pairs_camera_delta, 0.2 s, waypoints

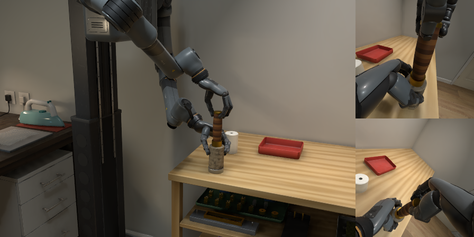R 143 -19 1433, 0 96 28, 98 6 -21, 18, tips 16 33 122, 25 64 124, 6 71 124, -14 62 121. L 143 121 1468, 10 88 -47, -99 3 -16, 46, tips 17 -17 124, 26 -78 125, 6 -81 124, -15 -74 120. Base. Camera 601, 0 -96 -28

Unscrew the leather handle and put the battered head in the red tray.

R: position x=-4 y=+0 z=-4 rotation rx=+0.6 ry=-25.3 rz=-6.8 grip=-15 thumb thumb_x=+7 thumb_y=+38 thumb_z=-20 index index_x=-2 index_y=-26 index_z=-11 middle middle_x=+0 middle_y=-15 middle_z=-5 ring ring_x=+0 ring_y=+0 ring_z=+0 | L: position x=+0 y=+0 z=+0 rotation rx=-0.1 ry=+0.1 rz=-0.1 grip=-15 thumb thumb_x=+5 thumb_y=-46 thumb_z=-17 index index_x=-2 index_y=+29 index_z=-8 middle middle_x=+0 middle_y=+16 middle_z=-4 ring ring_x=+1 ring_y=+7 ring_z=-1 | base forward=+0 left=+0 turn_left=+0.0
